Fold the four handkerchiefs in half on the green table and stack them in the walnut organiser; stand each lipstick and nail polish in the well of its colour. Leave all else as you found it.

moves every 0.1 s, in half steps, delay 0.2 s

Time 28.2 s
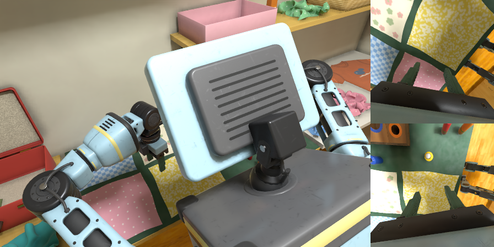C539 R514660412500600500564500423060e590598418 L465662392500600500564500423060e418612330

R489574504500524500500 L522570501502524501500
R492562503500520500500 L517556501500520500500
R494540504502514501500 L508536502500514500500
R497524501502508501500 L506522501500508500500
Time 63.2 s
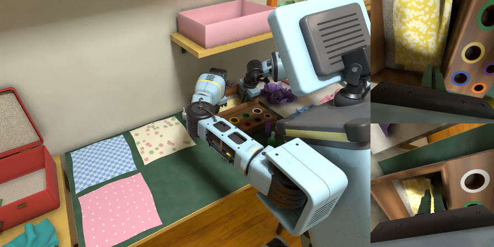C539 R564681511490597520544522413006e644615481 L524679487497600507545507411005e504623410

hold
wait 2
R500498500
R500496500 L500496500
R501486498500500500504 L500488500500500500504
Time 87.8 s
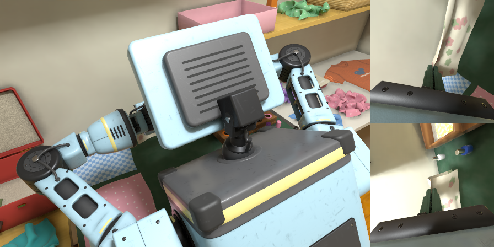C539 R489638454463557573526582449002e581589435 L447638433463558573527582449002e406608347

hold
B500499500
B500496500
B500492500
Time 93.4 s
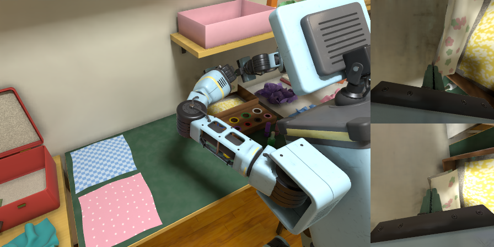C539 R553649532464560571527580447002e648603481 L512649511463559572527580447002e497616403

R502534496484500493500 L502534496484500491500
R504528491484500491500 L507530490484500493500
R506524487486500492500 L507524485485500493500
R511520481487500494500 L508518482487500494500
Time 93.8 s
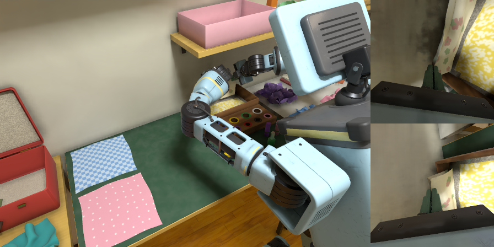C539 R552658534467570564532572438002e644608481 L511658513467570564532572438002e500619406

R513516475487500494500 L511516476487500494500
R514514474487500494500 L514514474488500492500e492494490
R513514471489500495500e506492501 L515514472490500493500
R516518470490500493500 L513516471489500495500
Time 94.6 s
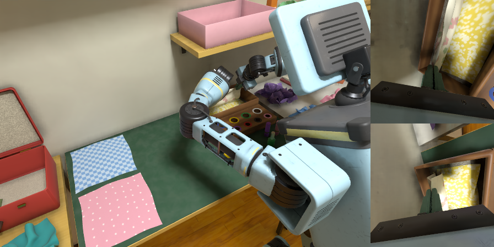C539 R557666523474583550538556426002e646608481 L516666502474583550538556426002e498620404

R512526475488500492500 L512524475488500492500
R511526476488500492500 L513524477487500494500
R510526478487500494500 L512526479487500494500
R511526481487500494500 L510528483487500494500
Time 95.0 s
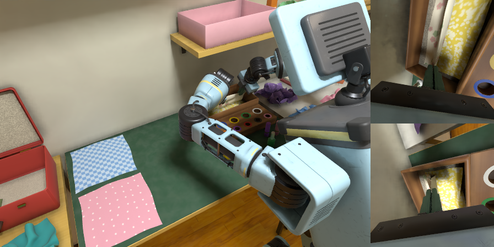C539 R560671518478588543540548422002e647609482 L518671497478588543540548422002e498621403

R510526483487500494500 L510526483487500494500
R507524485489500495500 L508522486489500495500
R505518489493500497500 L505518489494500495500
R502512495495500496500 L503514493495500496500
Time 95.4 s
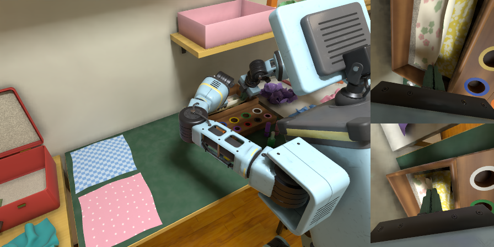C539 R562677513483593533542538417002e647612482 L521677492483593533542538418002e498624404

R502508496 L502508496
hold
hold
hold
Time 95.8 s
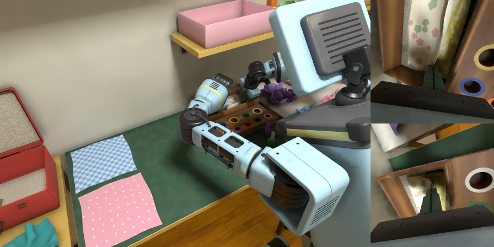C539 R563679512485594531543534416002e646613482 L522679491485594531543534417002e498625404

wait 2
R502502501499500502514 L500500500499500502515
R502502501499500502506 L500500500499502502506
L500500500500502500506
L500500500
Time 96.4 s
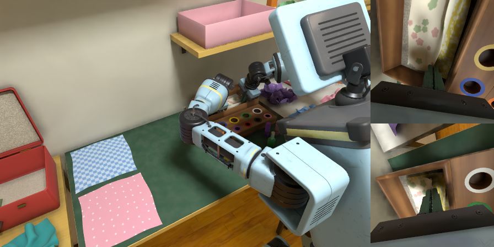C539 R563680512484594530543534416016e647613482 L522679491484594530543534416014e498625404

R501500498500500500508 L500502500498500499506
R503498499 L503500499
R503494499 L501494498
R502486496 L502484496
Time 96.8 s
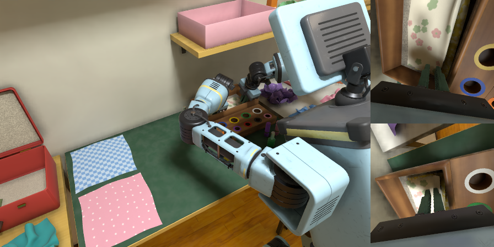C539 R563680512484594530543534416014e647613482 L522680491485594530542534416014e498625404

R503474493 L503474493e494480493
R505458489 L505460489
R507448485500500500506 L507448485500500500506
R511448481 L511448481502500501500
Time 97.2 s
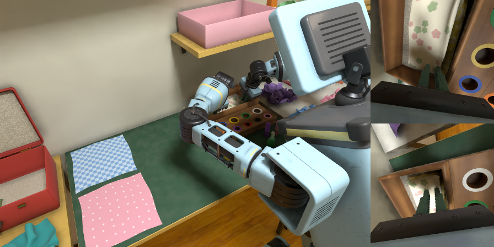C539 R564675511484594530543534416014e648610482 L522675490485594530542534416014e498621403

R514454474500500500517e517466497 L514454474501500503513
R519458463504500502500 L520458461504500502500
R526462453504500502508 L525462450504500502509
R529470447 L527470446e482478476
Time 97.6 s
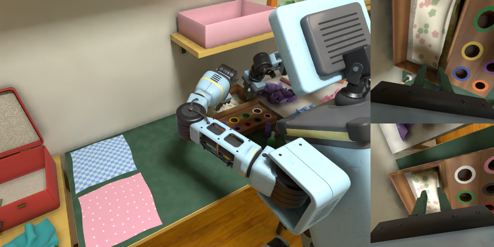C539 R566665506484594531542535416031e653603482 L525665485484594531542535416031e495616400

R527476446496500498507 L529478447496500498506e487478481
R527484446488500492500 L527484446487500494500
R526486448481500489504 L526488448478500490504
R523494455477500487500 L523492455477500487500
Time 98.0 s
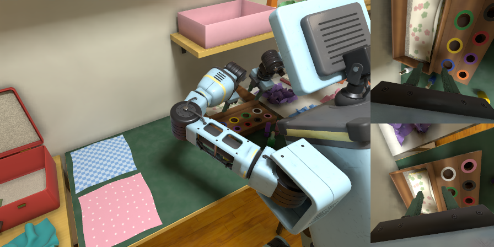C539 R572658495484594531543535416047e658598481 L531658473484594531542535416046e492612396

R519496463477500487500 L520494465479500488500
R512498473482500492500 L512500475482500492500
R507500484489500495500 L507500484487500494500
hold
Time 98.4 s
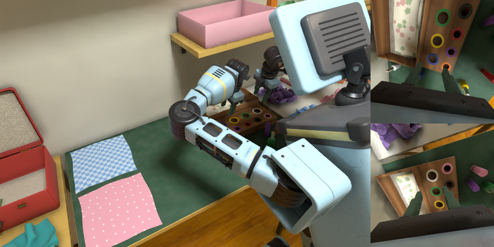C539 R577657485492598515545517412051e658598481 L535657464492598516544518412050e492612396

R501500498498500499505 L503500499498500499505
hold
R500500500500500500497 L500500500
L500500500500500500497
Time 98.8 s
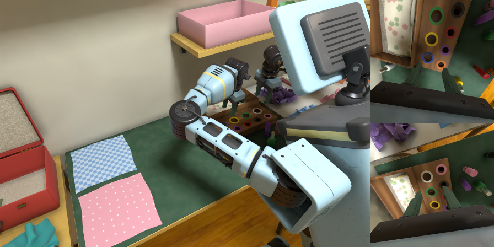C539 R578657484493599512545514412056e658599481 L536657463493599512544514411055e492612397

hold
hold
hold
B500501500
B499504500
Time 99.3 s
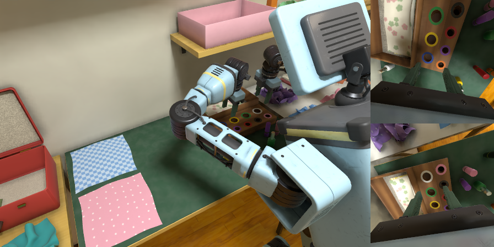C539 R578657484493599512545514412053e658599481 L536657463493599512545514411055e492612397

L498500499 B499507500
B499509500
B499510500
B499512500
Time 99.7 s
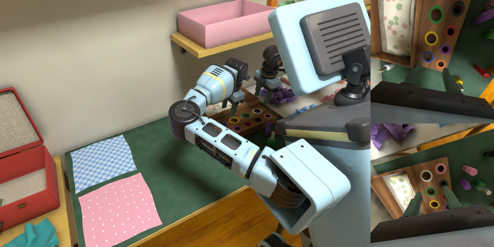C539 R577657483493599512545514412053e657599480 L535657462493599512544514411052e491612396

B498515499
B498517499
B498519500
B497520500
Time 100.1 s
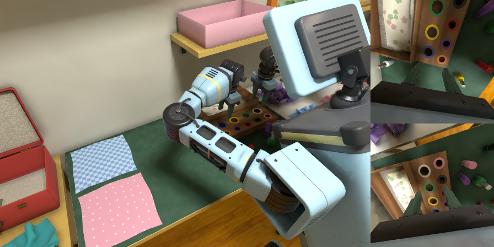C539 R572657480493599512545514412053e651599476 L530657459493599512544514411052e485612392

B497522499
B497524499
B497526500
B497528500
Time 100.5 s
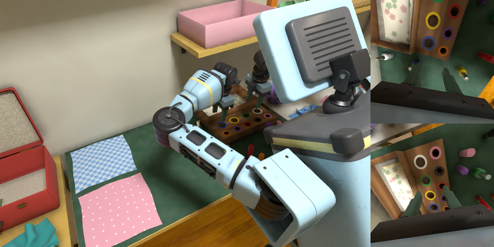C539 R564657475493599512545514412053e644599471 L523657454493599512544514411052e477612386

B496529499
B496531499
B496532500
B496533500
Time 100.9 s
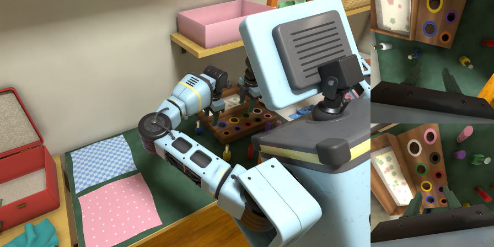C539 R554657468493599512544514411053e633599463 L512657447494599512544514411052e467612379

B496534499
B496536499
B495537499
B495537499
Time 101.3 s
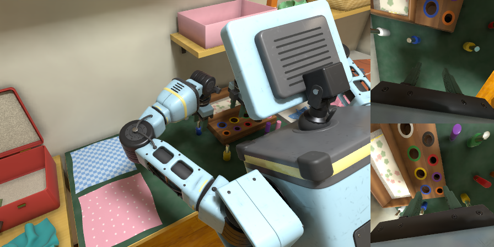C539 R542657459493599512544514411053e621599455 L501657439494599512544514411052e454612371

B495538499
B495539499
B495540499
B495540500
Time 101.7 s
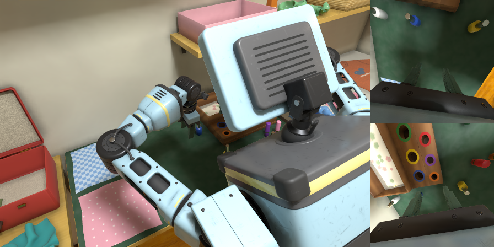C539 R531657451493599512544514411053e611599448 L489657430494599512544514411052e444612364

B495540500
B495540499
B495541499
B495541499
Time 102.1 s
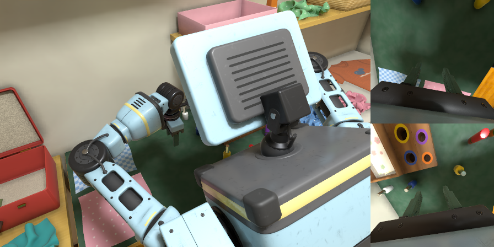C539 R515657440494599512544514411053e594599435 L473657420494599512544514411052e426612352

B495541499
B495541499
B495540499
B495539499
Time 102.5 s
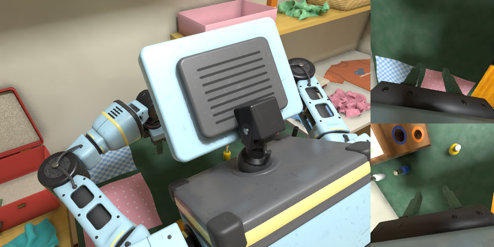C539 R500657430494599512544514411053e579599425 L458657410494599512543514411052e412612343

B495539499
B496539500
B496538500
B496537499
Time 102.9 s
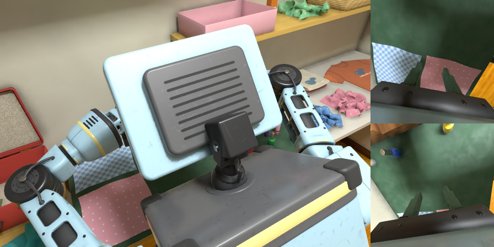C539 R486657421494599512543514411053e565599416 L444657400494599512543514411052e398612334

B495535499
B495534499
B496533499
B496533499
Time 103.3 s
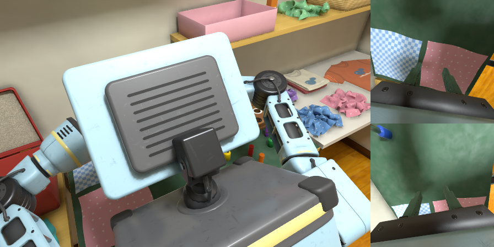C539 R473657412494599512543514411053e552599407 L431657392494599512543514411052e385612325

B496531500
B496529500
B497528500
B497526499
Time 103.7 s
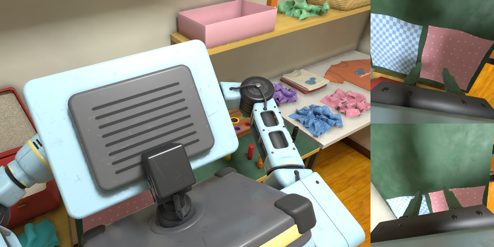C539 R462657404494599512543514411053e541599399 L420657384494599512543514411052e373612318

B497524499
B497523499
B498521500
B498519500
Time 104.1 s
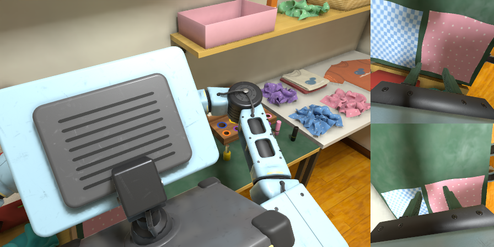C539 R453657398494599512543514411053e532599393 L411657378494599512543514411052e364612312

B498517500
B498515500
B498513500
B498510499
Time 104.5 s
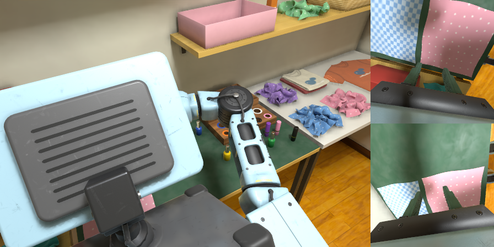C539 R446657394494599512543514411053e526599389 L404657374494599512543514411052e358612308

B499508499
B500507500
B500505500
hold
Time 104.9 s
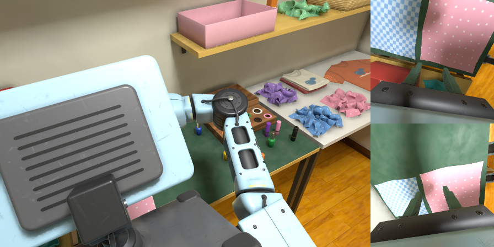C539 R443657392494599512543514411053e523599387 L401657371494599512542514410052e355612306

hold
hold
hold
hold
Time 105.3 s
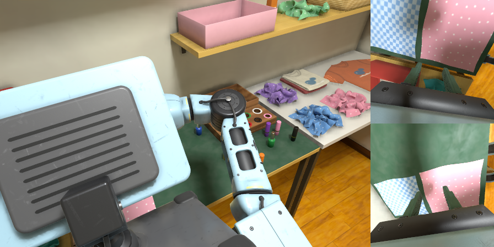C539 R442657391494599512543514411053e523599387 L400657371494599512542514410052e354612306

R502506496498500499500 L502506496
R504514491 L504514491498500499500
R508528482496498498500 L508528482495498498500
R511538476493498497500 L511538476493498497500
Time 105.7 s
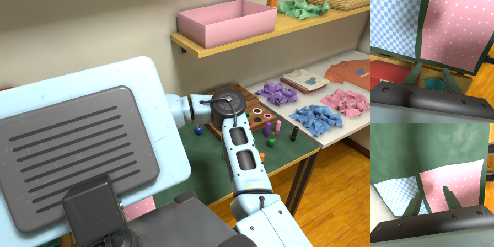C539 R442658391494599512543513411053e523599387 L400658371494599512542513410052e354613306

R513546475492498494500 L512548475494498495500
R513550475492500494500 L513550475494498495500
R511554476493500497500 L513554477493498497500
R511556481493500497500 L512554479493500497500
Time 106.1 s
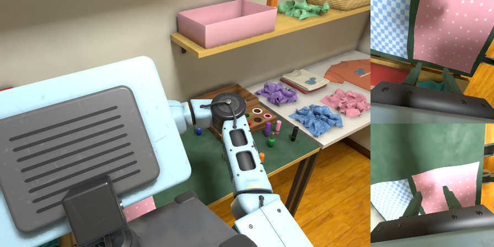C539 R445666386497600507544508411053e523604388 L402666365497600507544508411052e353618305

R510554483495498498500 L507556484493500497500e495524496
R507554485495498498500 L507556485495500498500
R505554489495500498500e494520504 L506552487495500498500
R504550491e495520502 L506548492
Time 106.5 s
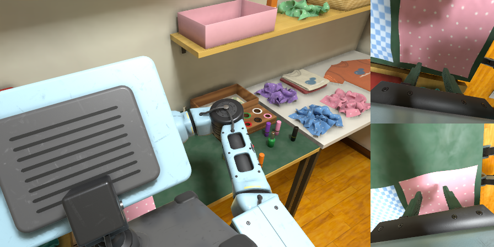C539 R447678381499600502545502411053e523610389 L405678361499600502545502411052e352624304

R502534495498500499500e499516502 L502536496498500499500
R502522496 L502524496498500499500
R500508500
hold
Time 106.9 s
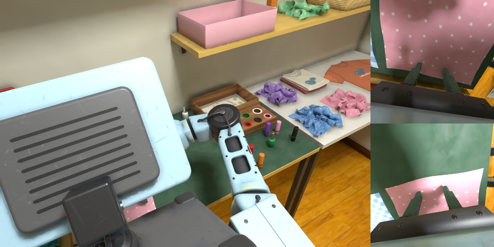C539 R448687380500600500545499411053e522614390 L405687360500600500545500411052e352628304

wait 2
L500500500
R500502500 L500502500
R500506500 L500506500
R500508500 L500508500
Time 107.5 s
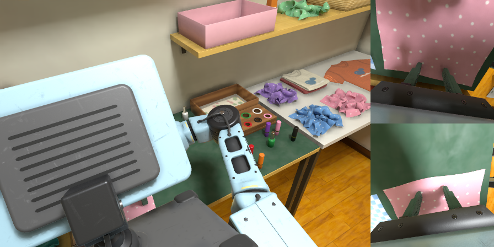C539 R448688380500600500545499411053e522614390 L406688359500600499545499411052e352628304

R500508500 L500508500
R500508500 L500508500
R500508500 L500508500
R500510500 L500508500
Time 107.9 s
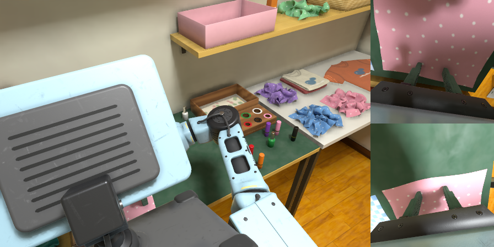C539 R448689380500600500545499411053e522615390 L406689359500600499545499411052e352629304

R500510500 L500508500
L500510500
hold
hold
